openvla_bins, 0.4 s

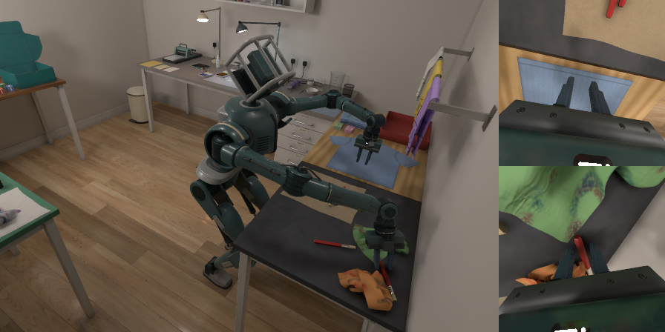R 460 340 993, 7 97 24, 99 -4 -12, 30. L 542 -25 1386, -6 82 57, -85 -34 40, 30. Base. Camera 1592, 6 -82 -57

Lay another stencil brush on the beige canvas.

128 129 129 128 128 128 70 128 128 128 128 128 128 69 128 128 128
